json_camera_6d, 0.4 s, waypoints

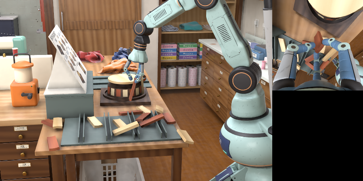R -8 -57 1779, -17 94 30, 98 15 10, 29, tips 0 -16 143, 25 9 146, -23 9 146. Base. Camera 633, 0 -95 -30
{"arm": {"position": [-0.008, -0.057, 1.779], "rotation": [-0.054, -0.308, 0.950, 0.984, 0.146, 0.103], "gripper": 0.029, "thumb": [0.000, -0.016, 0.143], "index": [0.025, 0.009, 0.146], "middle": [-0.023, 0.009, 0.146]}, "base": [0.000, 0.000, 0.000]}

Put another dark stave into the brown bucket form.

{"arm": {"position": [0.028, -0.088, 1.868], "rotation": [0.193, -0.319, 0.928, 0.981, 0.065, -0.182], "gripper": 0.014, "thumb": [0.000, -0.016, 0.143], "index": [0.012, 0.007, 0.142], "middle": [-0.010, 0.006, 0.141]}, "base": [0.000, 0.000, 0.000]}
